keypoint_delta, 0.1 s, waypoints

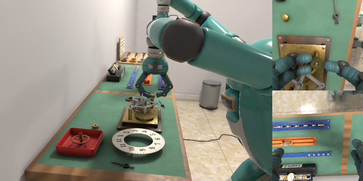R 124 144 1235, 0 100 0, -8 0 -100, 126, tips 0 -75 146, 12 74 147, -12 74 147. L 75 289 864, 1 100 1, 100 -1 -8, 20, tips 0 19 129, 12 -18 131, -12 -18 131. Base. Camera 355, 1 30 96, 100 -5 0

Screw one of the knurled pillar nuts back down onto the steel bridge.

R500499500499500499499500499 L500500501490499536508500465t500500500i500501500m500500500 B501501500
